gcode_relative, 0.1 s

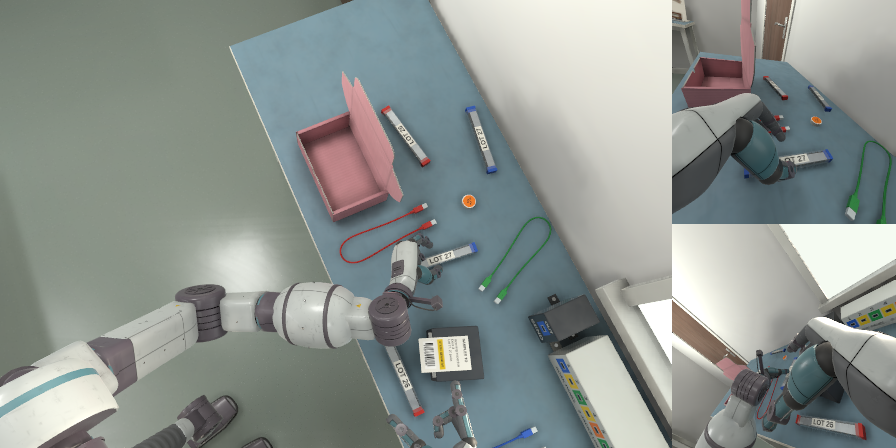R 569 -194 1034, 22 94 -28, 98 -21 7, 83, tips 21 -14 152, 22 125 154, 9 54 93. L 819 29 855, 64 -23 -73, -35 -94 -1, 25, tips 21 -26 153, 22 -90 154, 9 -54 93. Base. Camera 475 -14 2123, 16 19 -97, 78 -62 1

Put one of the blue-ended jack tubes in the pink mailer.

T1 G91 G1 X0.0 Y0.0 Z0.0 A0.0 B0.0 C0.0 S83.4
T2 G91 G1 X4.2 Y-1.2 Z-11.6 A0.0 B0.0 C0.0 S25.3
